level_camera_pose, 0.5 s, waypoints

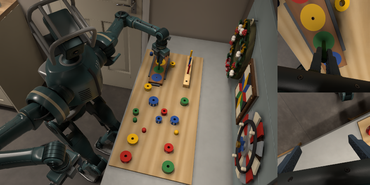R -257 881 300, 0 100 0, 47 0 88, 110. L 137 1014 1077, 0 100 0, 65 0 -76, 11. Base. Camera 1121, 0 78 63, 100 0 0
R436720325500600500547500588110 L534753519500600500565500424011 B500500500

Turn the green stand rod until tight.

L534754519500600500457500410026
